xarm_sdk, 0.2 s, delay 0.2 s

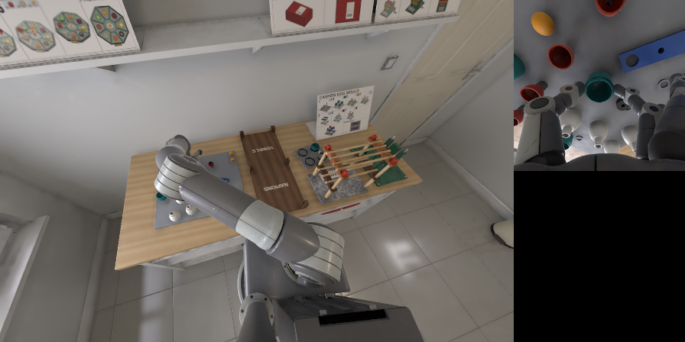R 556 465 51, 0 0 -100, -61 -79 0, 46, tips 0 -36 176, 30 116 163, 0 33 178, -30 116 164. Base. Head -5 57. Camera 10 152 922, 54 -4 -84, -8 -100 0
arm.set_servo_cartesian([555.9, 465.1, 51.0, -179.8, -0.1, -37.6])
arm.set_gripper_position(258)
arm.move_thumb(0.0, -36.4, 175.8)
arm.move_index(30.3, 116.4, 163.4)
arm.move_middle(0.0, 33.2, 177.6)
arm.move_ring(-30.3, 115.8, 164.1)
base.move(0.0, 0.0, 0.0)
head.move(-4.6, 57.1)

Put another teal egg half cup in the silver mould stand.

arm.set_servo_cartesian([568.4, 410.9, 97.8, -180.1, 0.1, -29.3])
arm.set_gripper_position(174)
arm.move_thumb(0.0, -25.7, 173.8)
arm.move_index(30.3, 103.7, 171.8)
arm.move_middle(0.0, 19.0, 174.0)
arm.move_ring(-30.3, 103.2, 172.4)
